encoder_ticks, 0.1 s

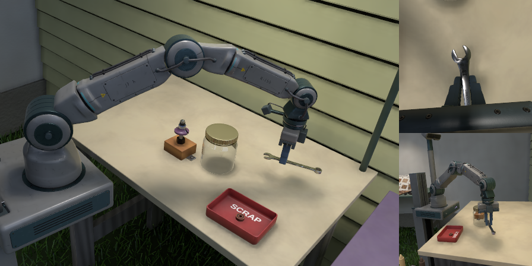R joints 27 56 -12 56 11 69 26, 633 -356 90, 0 1 -100, 89 45 1, 14. Torso joints 588. Base. Camera -291 -865 763, 62 59 -52, 73 -67 11
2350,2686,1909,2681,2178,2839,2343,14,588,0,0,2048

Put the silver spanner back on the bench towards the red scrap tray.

2347,2732,1888,2682,2210,2790,2458,0,588,0,0,2048
